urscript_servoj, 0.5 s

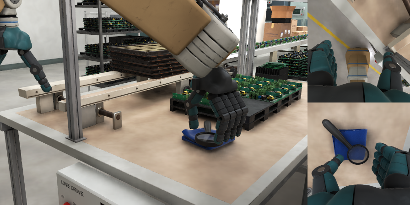R joints 21 51 64 -134 92 -52, 476 -619 66, -1 -2 -100, -79 -61 3, 98, tips 0 -64 181, 43 61 184, 14 61 184, -14 61 184, -43 61 184. L joints 58 -12 53 1 -107 115, 616 -25 164, 0 0 -100, 0 -100 0, 156, tips 0 97 180, 43 -93 183, 14 -93 183, -14 -93 183, -43 -93 183. Torso joints 569. Camera -395 -387 395, 96 -7 -28, -7 -100 0
servoj([0.3592, 0.8856, 1.1153, -2.3329, 1.6093, -0.9033]) # right
rq_move(95) # right
set_thumb([0.000, -0.064, 0.181]) # right
set_index([0.043, 0.061, 0.184]) # right
set_middle([0.014, 0.061, 0.184]) # right
set_ring([-0.014, 0.061, 0.184]) # right
set_little([-0.043, 0.061, 0.184]) # right
servoj([1.0181, -0.2115, 0.9278, 0.0100, -1.8657, 2.0065]) # left
rq_move(0) # left
set_thumb([0.000, 0.097, 0.180]) # left
set_index([0.043, -0.093, 0.183]) # left
set_middle([0.014, -0.093, 0.183]) # left
set_ring([-0.014, -0.093, 0.183]) # left
set_little([-0.043, -0.093, 0.183]) # left
set_torso([0.569])

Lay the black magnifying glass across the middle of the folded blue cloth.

servoj([0.2964, 0.9390, 1.3652, -2.2521, 1.7300, -0.7432]) # right
rq_move(93) # right
set_thumb([0.000, -0.065, 0.181]) # right
servoj([1.0175, -0.2114, 0.9291, 0.0096, -1.8659, 2.0063]) # left
